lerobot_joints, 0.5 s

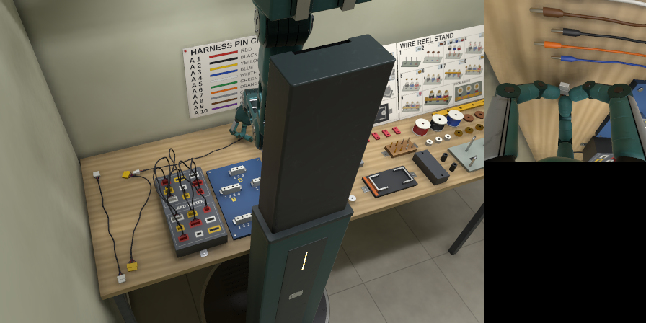R joints 14 -3 81 -1 -42 -164, 402 -54 800, -1 18 -98, -90 43 9, 6, tips 0 -17 137, 13 7 135, -1 1 129. Torso joints 830. Base. Camera -630 386 1924, 61 -26 -75, -38 -93 2
{"j1.pos": 13.7, "j2.pos": -2.5, "j3.pos": 80.5, "j4.pos": -0.5, "j5.pos": -42.1, "j6.pos": -164.0, "grip.pos": 4, "thumb_x.pos": 0.0, "thumb_y.pos": -17.2, "thumb_z.pos": 137.4, "index_x.pos": 12.7, "index_y.pos": 7.3, "index_z.pos": 135.0, "middle_x.pos": -1.3, "middle_y.pos": 0.7, "middle_z.pos": 129.3, "t1.pos": 829.7, "forward.pos": 0.0, "left.pos": 0.0, "turn_left.pos": 0.0}

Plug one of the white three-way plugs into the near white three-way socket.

{"j1.pos": 13.7, "j2.pos": -2.5, "j3.pos": 80.5, "j4.pos": -0.5, "j5.pos": -42.2, "j6.pos": -164.0, "grip.pos": 0, "thumb_x.pos": 0.0, "thumb_y.pos": -7.2, "thumb_z.pos": 129.4, "index_x.pos": 4.6, "index_y.pos": 2.3, "index_z.pos": 129.9, "middle_x.pos": -1.0, "middle_y.pos": 1.2, "middle_z.pos": 129.4, "t1.pos": 829.6, "forward.pos": 0.0, "left.pos": 0.0, "turn_left.pos": 0.0}
